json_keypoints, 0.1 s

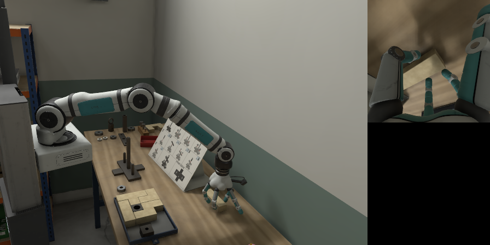R 615 -413 31, 0 0 -100, -99 15 0, 65, tips 0 -41 146, 113 -37 129, 24 32 146, -24 33 146, -112 -36 129. Base. Camera -177 -1129 797, 58 73 -35, 80 -60 7
{"arm": {"points": [615.0, -413.4, 151.2, 656.4, -419.4, 31.0, 572.8, -406.6, 31.3], "thumb": [0.0, -40.5, 146.2], "index": [113.3, -36.9, 128.7], "middle": [23.6, 32.4, 146.4], "ring": [-23.6, 32.6, 146.3], "little": [-112.4, -36.5, 129.0]}, "base": [0.0, 0.0, 0.000]}

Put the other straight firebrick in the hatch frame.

{"arm": {"points": [615.0, -413.4, 150.7, 652.7, -419.1, 30.7, 577.2, -407.5, 30.7], "thumb": [0.0, -36.6, 146.2], "index": [113.1, -36.7, 128.9], "middle": [21.1, 29.3, 146.4], "ring": [-21.6, 29.7, 146.3], "little": [-112.5, -36.5, 128.9]}}
